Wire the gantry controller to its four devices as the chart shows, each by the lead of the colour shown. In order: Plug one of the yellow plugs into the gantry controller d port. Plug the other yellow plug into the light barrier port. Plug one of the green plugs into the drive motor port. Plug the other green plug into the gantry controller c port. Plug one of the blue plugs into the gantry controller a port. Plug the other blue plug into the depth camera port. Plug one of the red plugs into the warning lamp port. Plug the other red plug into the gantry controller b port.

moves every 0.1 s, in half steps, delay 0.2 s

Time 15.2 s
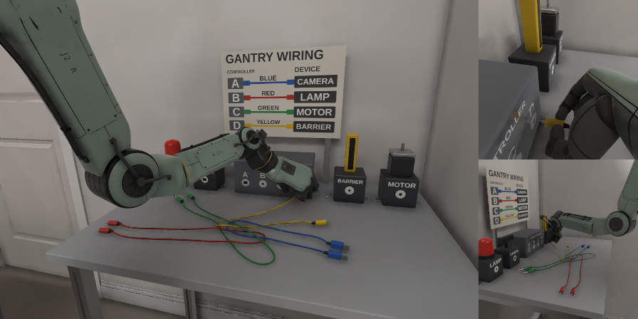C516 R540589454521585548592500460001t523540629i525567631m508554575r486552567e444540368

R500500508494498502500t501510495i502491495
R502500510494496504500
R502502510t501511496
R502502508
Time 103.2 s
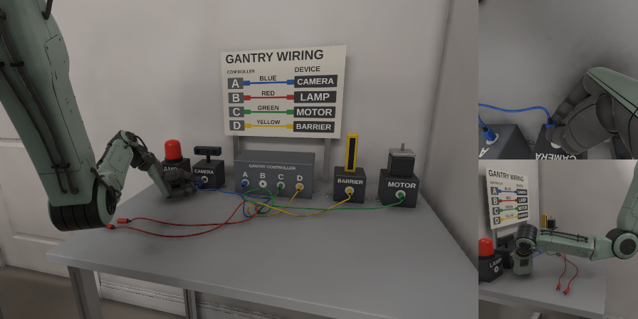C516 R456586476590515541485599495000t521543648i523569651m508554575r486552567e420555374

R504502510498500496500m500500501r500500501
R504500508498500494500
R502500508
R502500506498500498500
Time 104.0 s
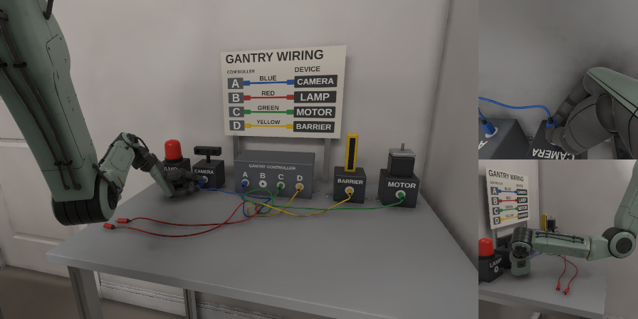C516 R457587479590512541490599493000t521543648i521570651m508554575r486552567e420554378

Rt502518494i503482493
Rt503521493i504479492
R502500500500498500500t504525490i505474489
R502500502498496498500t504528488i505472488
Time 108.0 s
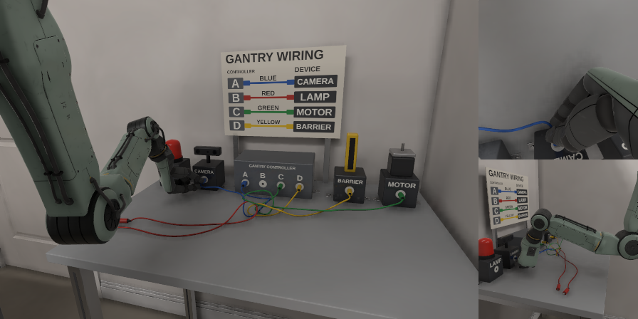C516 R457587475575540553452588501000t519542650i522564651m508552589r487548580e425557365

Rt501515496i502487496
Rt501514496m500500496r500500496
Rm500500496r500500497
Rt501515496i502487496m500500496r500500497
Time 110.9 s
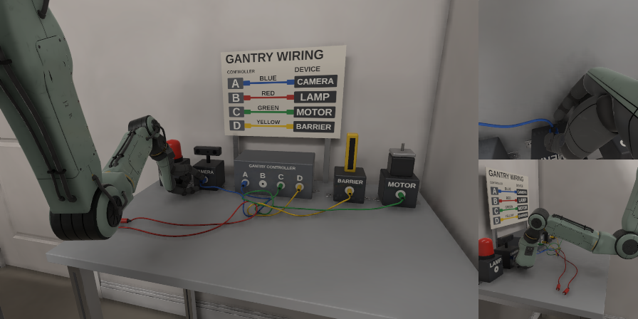C516 R457586477574541553451587500013t520534648i521579650m508553589r487548580e425557368

R497486486511500534500
R493482482511500536500
R489478476511500536500
R485472467509500532500
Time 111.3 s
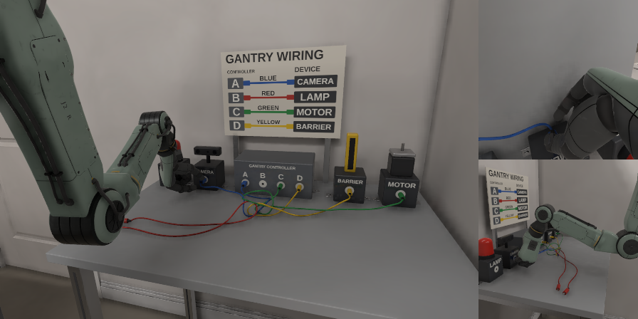C516 R456585474563553556433574506013t520534648i521578650m508552589r487548580e427558364

R485470465507500526500
R491482478503500516500
hold
hold
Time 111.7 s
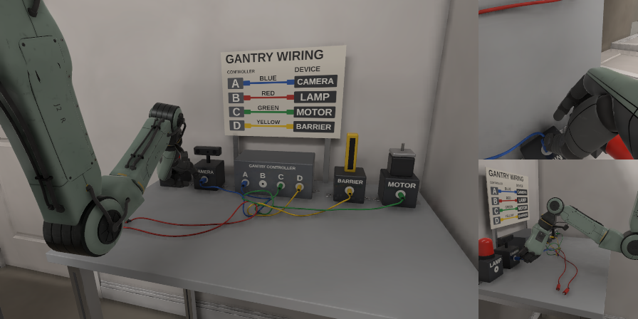C516 R452579468549563560417554511013t520534648i521578650m508552589r487548580e428558358

hold
hold
B493500500
B480500500
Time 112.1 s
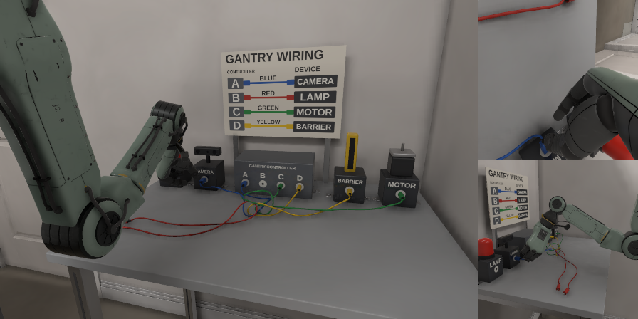C516 R452579467547564560415552511013t520534648i521578650m508552589r487548580e428558358

B466500500
B457500500
B452500500
R500498498502500500500 B451500500
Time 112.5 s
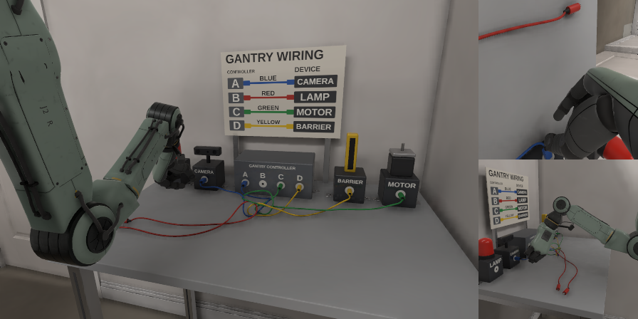C516 R450580460547564560415552510013t520534648i521578650m508552589r487548580e426558351

B455500500
B464500500
B477500500
B490500500
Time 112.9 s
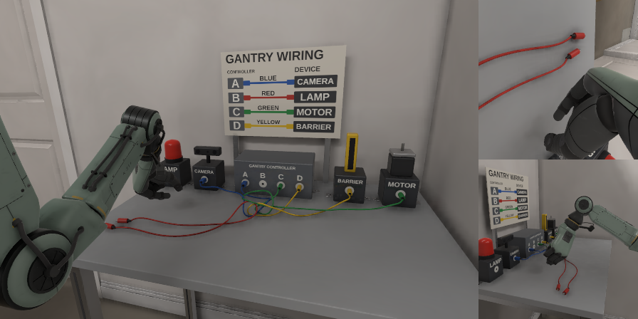C516 R443579440547564561416552511013t520534648i521578650m508552589r487548580e419559330

hold
hold
hold
hold
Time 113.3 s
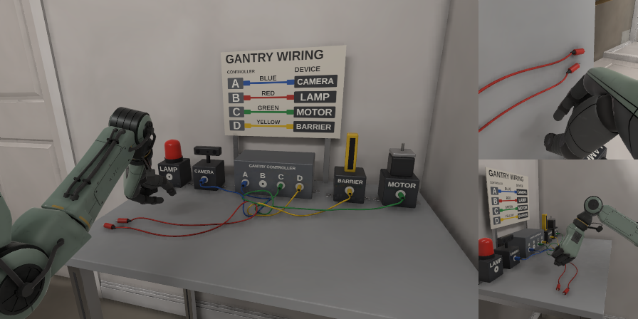C516 R441579434547564561416552511013t520534648i521578650m508552589r487548580e417559324

Ri500501500
Rt500496502i499507502
Rt499482503i498522503
Rt500467502i499535501
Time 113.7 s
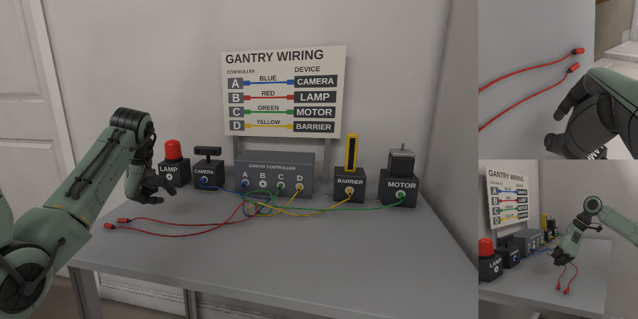C516 R441579434547564561416552511013t520534648i521578650m508552589r487548580e417559325

Rt500462498i500534497
Rt501471496i501524495
Ri500511497
hold
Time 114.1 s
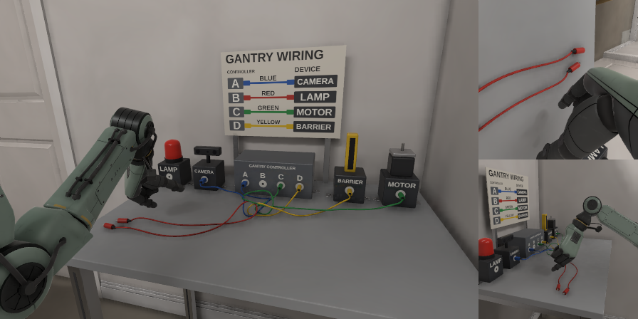C516 R441579434547564561416552511062t519502651i519614652m508552589r487548580e417559325

hold
R492496502492512504500t500501501i500497501
R484494501484522507500t500505501i500492501
R480494503482528511500t500508501i500489501
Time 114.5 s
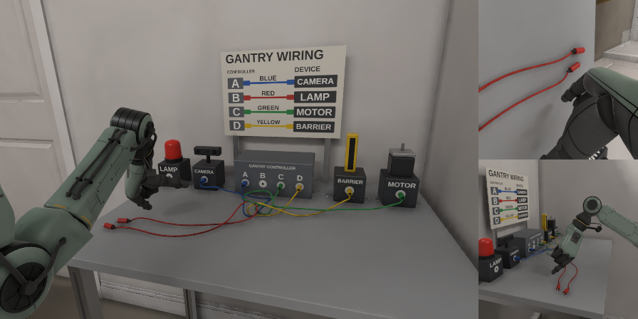C516 R441579434547564561416552511083t520487647i520624649m508552589r487548580e417559325

R480496503479530513500t500511501i500490500
R480498503479528513500t500510501i500491500
R480498503481528513500t500507499i500490500
R480500503483528515500t500505499i500490496
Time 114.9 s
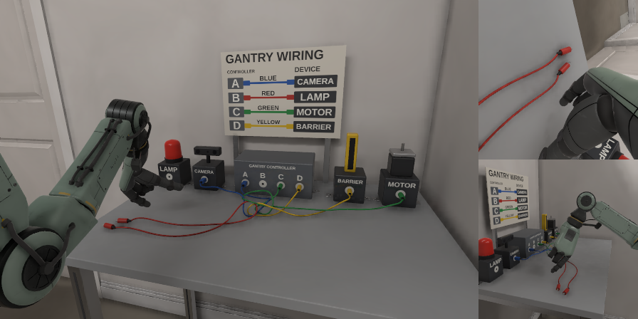C516 R437578434552574542415548521068t520495650i520612650m508552589r487548580e418557333

R482500503483528515500t500507499i500490490
R482502501483530517500t499508499i501490485
R484504501483530517500t500509494i502491485
R484504503485528517500t500511487i502491491
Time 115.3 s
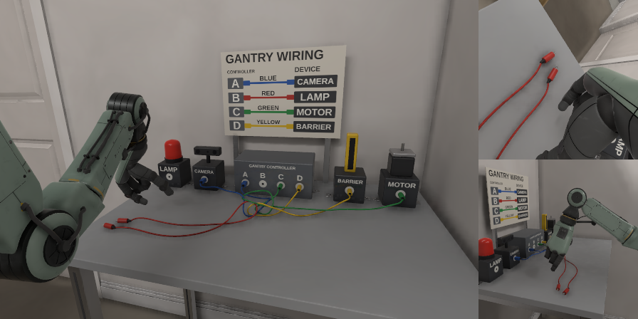C516 R433579433550584520416542534051t520505649i520598645m508552589r487548580e419555341

R484504501487528520500t502511482i502491496
R486504501489528520500t502510486i501492499
R486504501489528520500t502509493
R486506501489528522500t501509498
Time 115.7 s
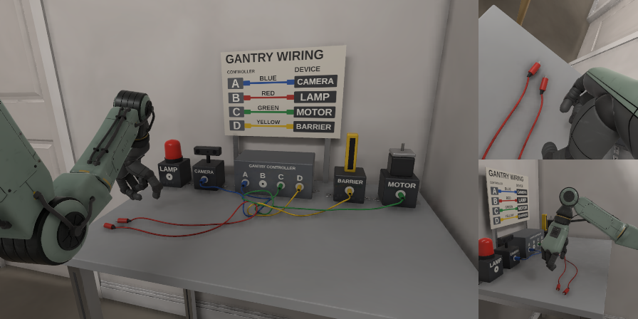C516 R429580433540592499420536548030t521519636i522585631m508552589r487548580e420553347

R486508501491530522500t499498501
R488508500491530522500t499498501i500496499m500500497r500500497
R488508498493528522500t500501499i500500501m501500500r500500501
R488508498495528522500t501505498i500501500m500500501r500500501
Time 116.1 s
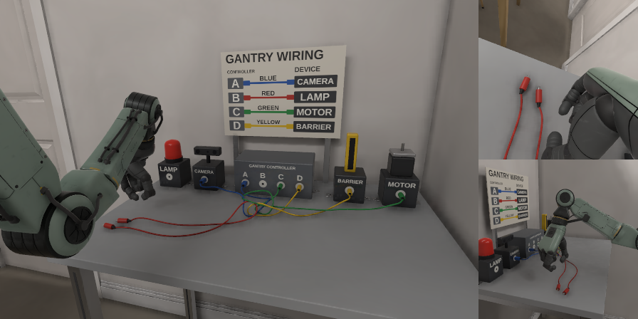C516 R425581433524596484427528563019t522528629i523581630m508552589r487548580e421552349

R488510500495528522500t501502499i500501500
R488510500495528524500t500502499i500498499m500500499r500500499
R488510498497530524500t500501500i500501500m500501500r499500500
R488510496499530522500i500499500r499500500
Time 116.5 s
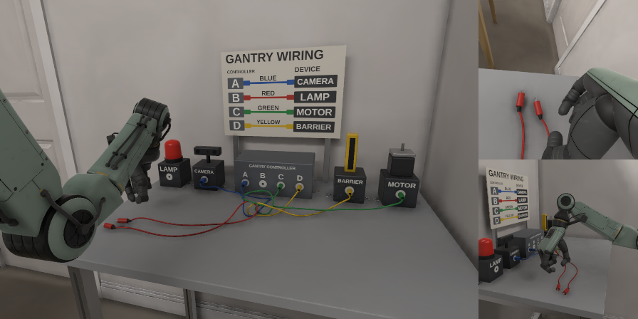C516 R421583432503597477438520576018t522530629i523580630m508552589r487548580e423553348

R490512496499528522500t500502500i500501500m500500501r500500501
R490512496501528522500r501500500
R490514496501530522500t500501500
R490514496503528522500
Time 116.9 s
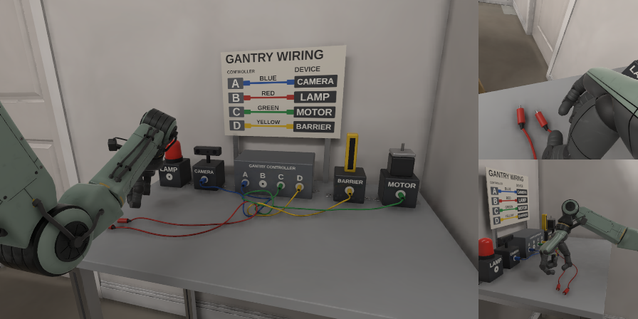C516 R418585431481595477454512588016t522531628i523580630m508553589r486548580e423554342

R490514496503528522500
R492516496505528522500
R494514496505524518500
R496508496504514510500
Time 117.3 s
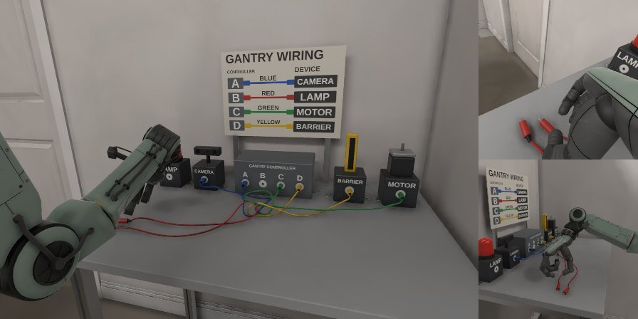C516 R415588431460590485473505596015t522532628i523580630m508552590r487548580e422557333

hold
hold
R490520500500502500500
R482536499
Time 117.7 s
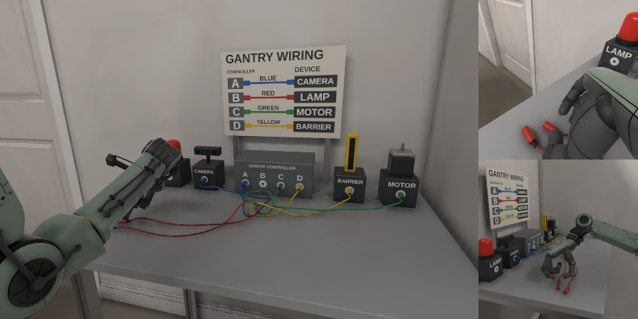C516 R413590431451587492484500599015t522532628i523580630m508552590r487548580e420558327

R484536499
R492526502
R496518500
R500512500
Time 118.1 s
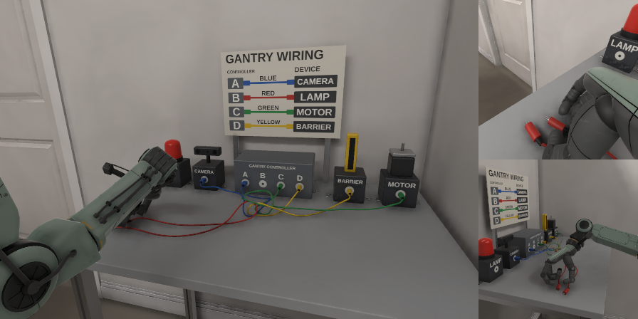C516 R411596431451587492485500599015t522532628i523580630m508552590r487548580e419558325

R500506500
hold
hold
Rt499501500i500499500
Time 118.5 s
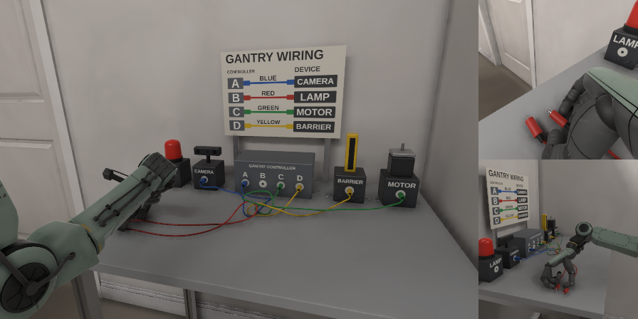C516 R410598431451587493485500599015t523532628i523580630m508552590r487548580e419558325

Rt499505500i500496500
hold
Ri500496500
Ri500496500
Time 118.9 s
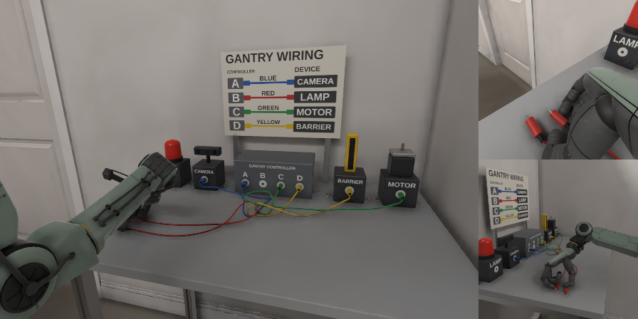C516 R410598431451587492485500599014t523533628i523579630m508552590r487548580e419558325

Ri500496500
Rt499502500i500495500
Rt499503500i500495500
Rt499504500i500495500
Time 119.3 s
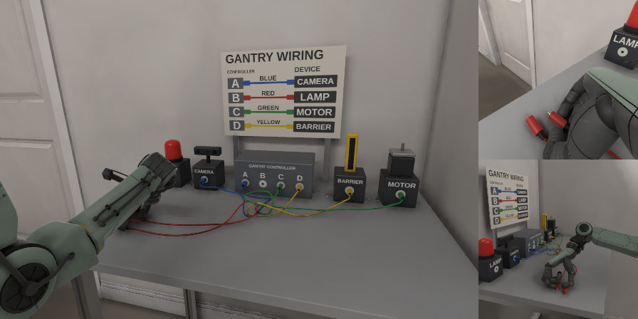C516 R410598431451587492485500599008t523536628i524574630m508552589r487548580e419558325

Ri500495500
Rt499499500i500499500
Rt500503499i501496498m500500499r500500499
Rt500507497i501493496m500500496r500500496
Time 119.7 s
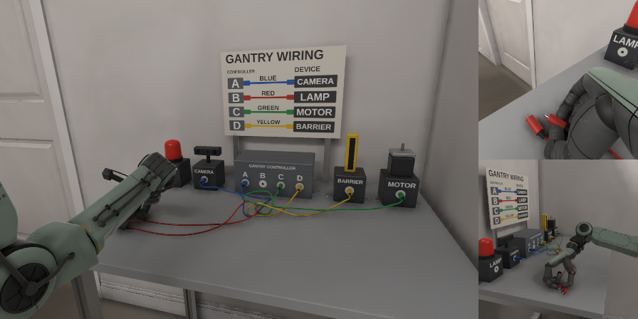C516 R410598431451587493485500599004t523538628i524569631m508552589r487548580e418558325

Rt500510496i502491495
Rt500510497m500500496r500500496
R500496500i501492496m500500496r500500497
R500488500i501492496m500500496r500500497
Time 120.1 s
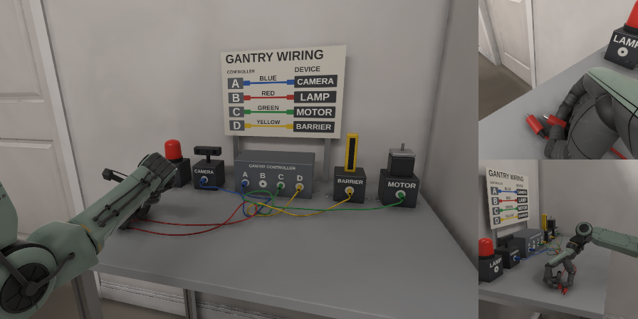C516 R410598431451587493485500599002t523539628i525567630m508552586r487549576e418558325

R500480500t501508497i501492497m500500496r500500497
R500474500t501505498i501495498m500500496r500501497
R500470500t501504499i501496498m500500496r500501497
R500468500m500500497r500501497
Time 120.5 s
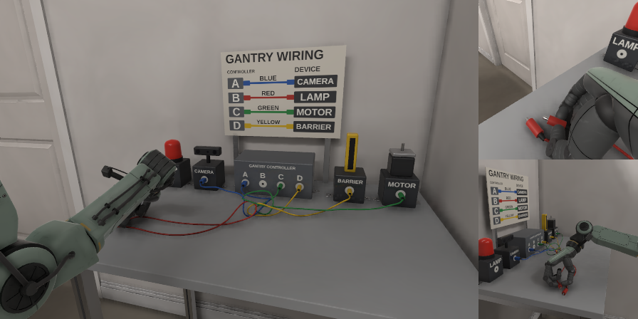C516 R410596431451587493485500599001t522540628i525567630m508552581r487549572e418558325

R500480502m500501498
R500494500r499501498
hold
hold
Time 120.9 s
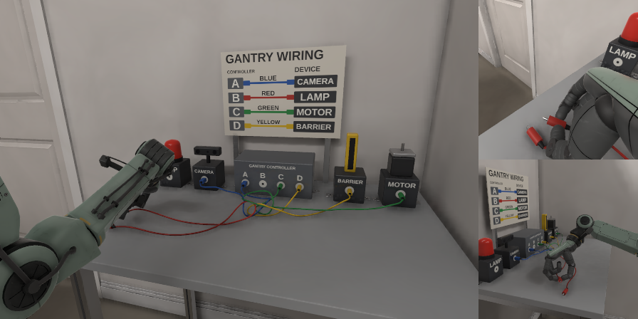C516 R410590431451587493485500599002t522540628i525567631m508553577r487550569e419558326

R504488508498512500500
R505478518498526498500
R507476522498534496500t501505498m500501499r500501500
R507478526498536496500t502506497i501494497
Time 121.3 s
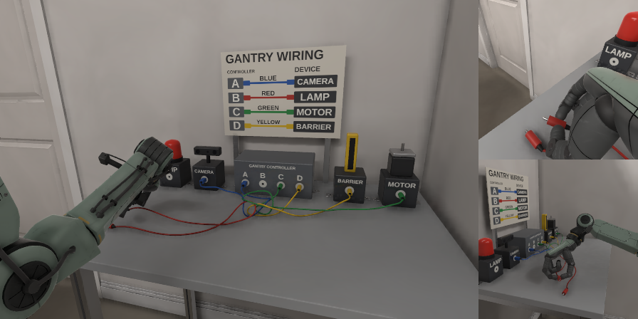C516 R411588432451587495491501600002t522540628i525567631m508553577r486551568e419558326

R507482530496536498500t502507497i501493496
R509486530496536498500t501508497i501492496
R509488532498536496500t501509497
R509490534496536496500t502510496i502491495
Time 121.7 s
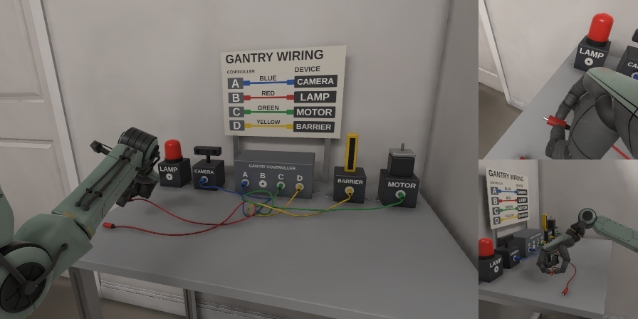C516 R413584439453588506519503598002t522540628i525567631m508554576r486551568e417559325

R509492534496536498500
R509494534496536498500t502509496
R509496534496536498500
R509498534496536498500
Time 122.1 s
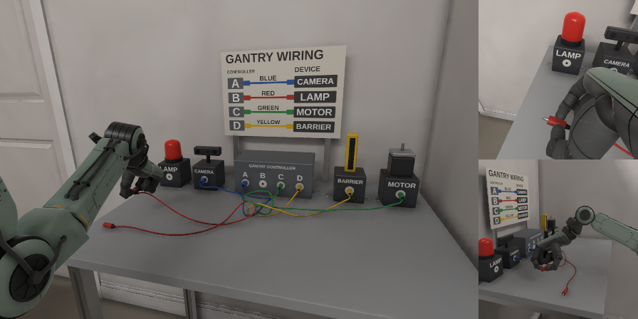C516 R415582446457589516545506589001t522540628i525567631m508554576r486551568e417558327

R507498536496536498500
R507498536496536498500
R509500536496536500500
R509502534496536500500
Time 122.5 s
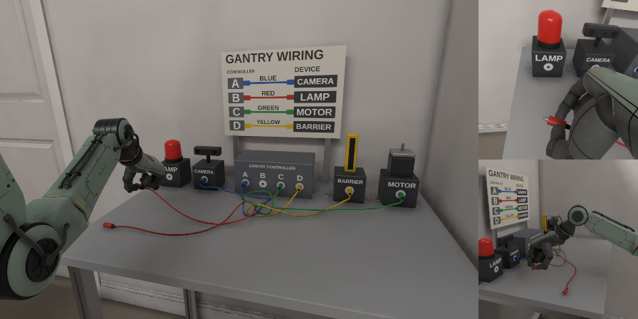C516 R417582455464590524568508573001t522540628i525567631m508554576r486551568e415557334

R509504534496536500500
R509504536496536500500
R509504536496536500500
R507506536496536500500
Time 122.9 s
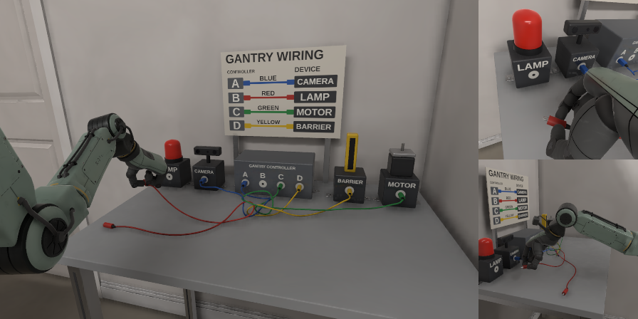C516 R419582463471591530585511551001t522541628i525567631m508554576r486551568e414555343

R507508536494536502500
R509508534494534502500
R509508534496534502500
R509508534498536502500
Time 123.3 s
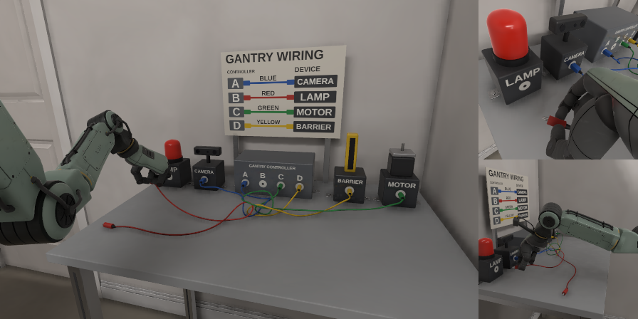C516 R422584471478592534596513526001t522541628i525567631m508554576r486551568e411550355

R509508534496536502500
R507510536496536502500
R507512534496534502500
R507512532498532502500
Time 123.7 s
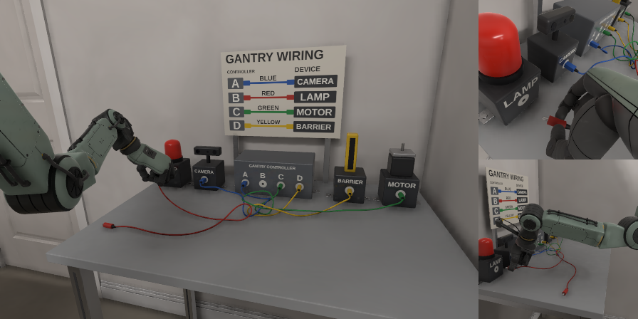C516 R424586479486592536599515498001t522541628i525567631m508554576r486551568e409543368

R507512528498530504500
R507510522498526504500
R506504512498516502500
R502500504
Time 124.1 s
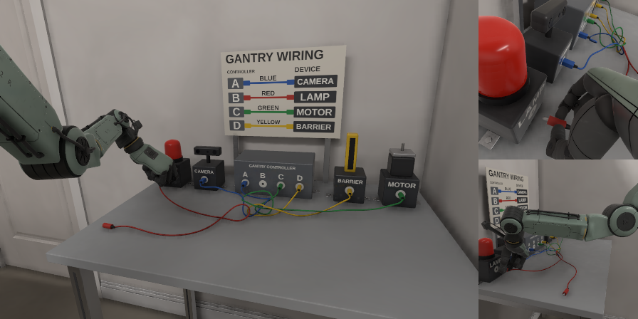C516 R426589486493593537595517474001t522541628i525567631m508554576r486552568e407532382

Rt501508497i501491496
Rt501505498i500494497
Ri501495498
R500500504500502498500t502508497i502492496m500499501
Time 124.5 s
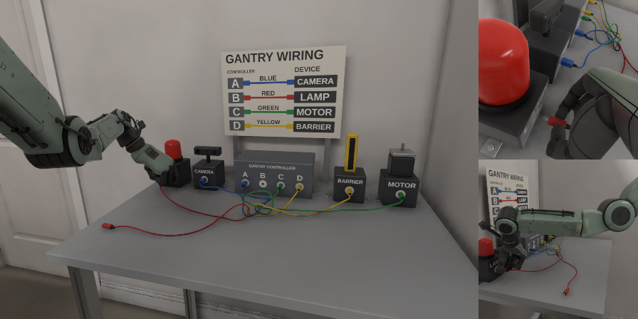C516 R426590487494593537594518470001t521540628i525567631m508554576r486552568e407528386

R500500508502506498500t502510496i502490494
R500500510502506500500
R502500510m500500499
R504500510i502490495
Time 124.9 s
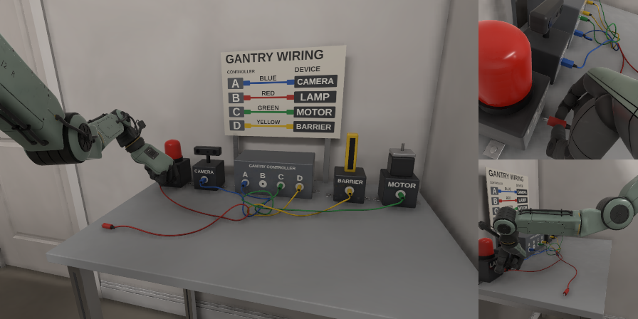C516 R426590488496593537593517468001t521540628i525567631m508553576r486552568e407526387

R504500506
R502498506
R500498506
Rt502510496i502489494
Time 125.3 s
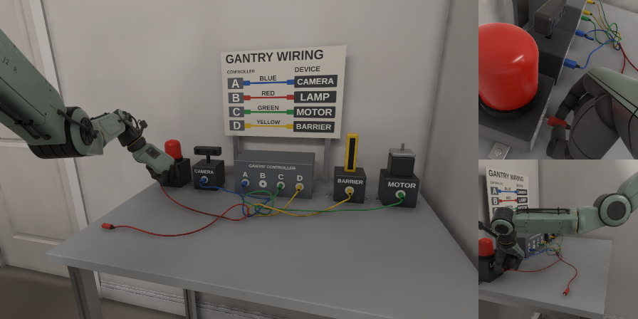C516 R427590490496593537593517467001t521540628i525567631m508554576r486552568e407524389

R500498504t503513495i503487493
Rt503515494i503485492
Rt503516492i502483490
Rt503518491i500481488
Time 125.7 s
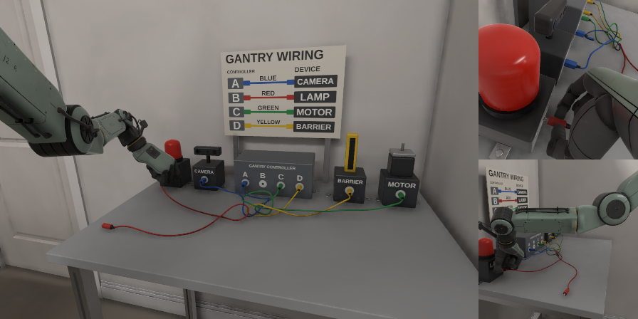C516 R427590490496593537593517467000t521542628i528567631m508554575r486552568e407523390

Rt504519490
Rt505520489i505479486
hold
R500498506
R500498508
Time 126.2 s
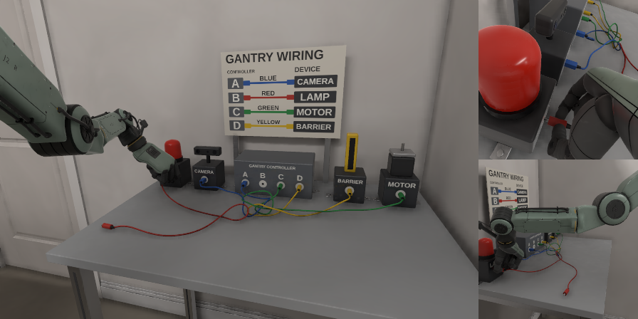C516 R427590490496593538593517467000t520542628i525567631m508554575r486552568e407523390

R500498510
R502498512
R501498514
R501498514
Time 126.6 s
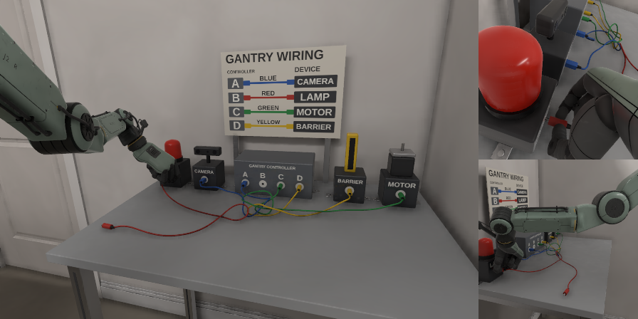C516 R427590491496593537593517467000t520542628i524567631m508554575r486552568e407522391

R501498516
hold
hold
R500498510
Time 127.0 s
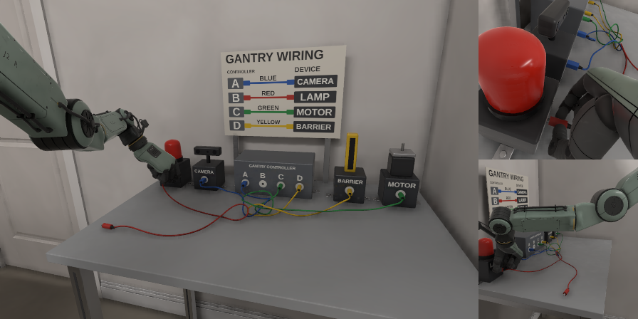C516 R427590492496593537593517467000t520542628i524567631m508554575r486552568e407520392

hold
hold
R500498506t505517492i504483489m500500502r500500501
R500498504t503507497i501494495m500499507r501498506
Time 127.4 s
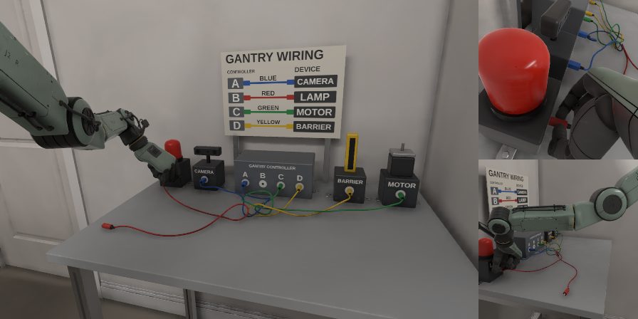C516 R428590492496593537593517467000t520542628i524567631m508554575r486552568e407519393

R500498502t502498500i499505499m500498510r501497508
R500500500t502495501i499508500m500499508r500499506
Rt502495501i499507500r500499507
Rm500500503
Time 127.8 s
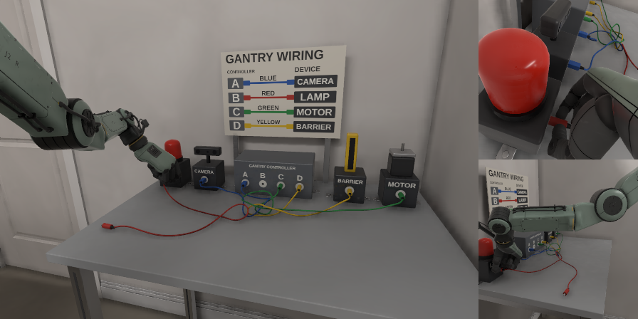C516 R427590492496593538593518467000t520542628i524569631m508552582r487549573e407520392

R500500498t500499500i500501500m500500503
Ri500499500
R500494496m500501502
R500486494
